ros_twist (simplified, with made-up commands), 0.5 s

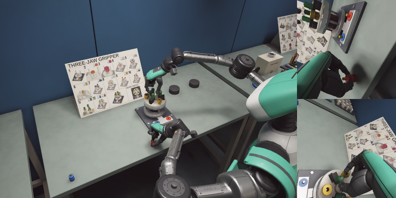R 658 16 178, 0 1 -100, 79 61 0, 14, tips 15 27 125, 15 67 126, 6 44 74, -10 41 66, -21 39 59. L 522 170 27, 28 37 -89, -80 60 0, 5, tips 15 -31 124, 16 -59 125, 7 -44 65, -10 -41 58, -21 -40 53. Base. Camera 107 734 840, 49 -61 -62, -77 -64 2

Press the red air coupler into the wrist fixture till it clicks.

right_twist: {linear: {x: 0.000, y: 0.000, z: 0.000}, angular: {x: 0.00, y: 0.00, z: 0.00}}
right_gripper: {position: 0.014}
right_thumb: {thumb_x: 0.000, thumb_y: 0.000, thumb_z: 0.000}
right_index: {index_x: 0.000, index_y: 0.000, index_z: 0.000}
right_middle: {middle_x: 0.000, middle_y: 0.000, middle_z: 0.000}
right_ring: {ring_x: 0.000, ring_y: 0.000, ring_z: 0.000}
right_little: {little_x: 0.000, little_y: 0.000, little_z: 0.000}
left_twist: {linear: {x: 0.009, y: -0.038, z: 0.058}, angular: {x: 0.00, y: 0.00, z: -0.16}}
left_gripper: {position: 0.000}
left_thumb: {thumb_x: 0.000, thumb_y: 0.000, thumb_z: 0.000}
left_index: {index_x: 0.000, index_y: 0.000, index_z: 0.000}
left_middle: {middle_x: 0.000, middle_y: -0.002, middle_z: -0.003}
left_ring: {ring_x: -0.002, ring_y: -0.002, ring_z: -0.002}
left_little: {little_x: -0.001, little_y: -0.002, little_z: -0.003}
cmd_vel: {linear: {x: 0.000, y: 0.000}, angular: {z: 0.000}}
